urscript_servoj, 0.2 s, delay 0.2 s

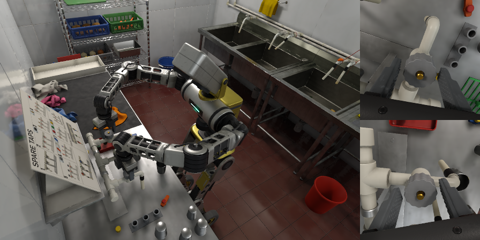R joints 99 37 -97 85 -83 89 -62, 505 -188 228, 0 0 -100, -94 -33 0, 56. L joints 108 19 -111 79 -70 79 62, 503 82 227, 0 1 -100, -13 99 1, 56. Torso joints 428. Base. Camera 643 662 1095, -41 -61 -68, -86 51 7
servoj([1.7238, 0.6538, -1.6852, 1.4905, -1.4473, 1.5591, -1.0756]) # right
rq_move(126) # right
servoj([1.8853, 0.3350, -1.9409, 1.3836, -1.2239, 1.3866, 1.0872]) # left
rq_move(126) # left
set_torso([0.428])
set_base([0.000, 0.000, 0.0000])

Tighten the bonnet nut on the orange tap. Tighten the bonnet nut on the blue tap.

servoj([1.7042, 0.6547, -1.6571, 1.4912, -1.4636, 1.5737, -2.0452]) # right
servoj([1.9380, 0.3184, -2.0266, 1.3866, -1.1486, 1.3291, 2.0253]) # left
